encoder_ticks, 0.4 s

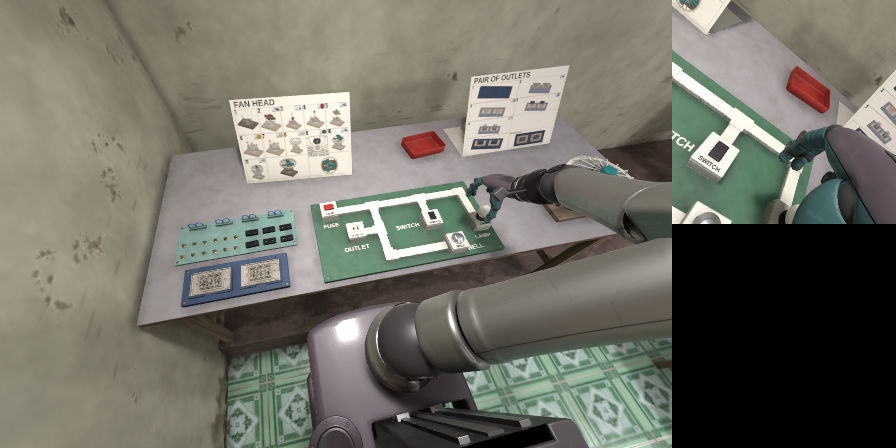R joints 98 37 49 105 10 29 -69, 376 -352 1013, 0 1 -100, 100 0 0, 80, tips 15 -1 125, 23 94 126, 6 95 125, -10 40 66, -21 39 59. Torso joints 735. Base. Camera 10 138 1608, 54 -11 -83, -20 -98 0
3167,2471,2602,3247,2162,2378,1267,80,15,-1,125,23,94,126,6,95,125,-10,40,66,-21,39,59,735,0,0,2048

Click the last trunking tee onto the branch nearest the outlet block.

done
